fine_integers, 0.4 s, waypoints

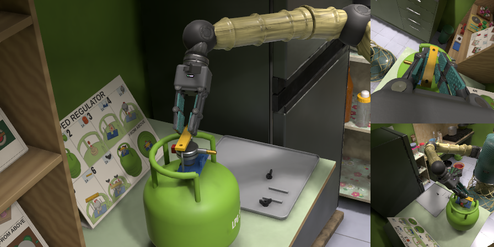R 746 27 376, -14 72 -68, 98 18 0, 23. Camera 131 1133 1167, 41 -74 -53, -89 -45 -7
74579,2666,37552,-15470,-18600,-6778,2322

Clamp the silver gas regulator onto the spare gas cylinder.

74591,2669,36590,-15550,-18536,-6823,37
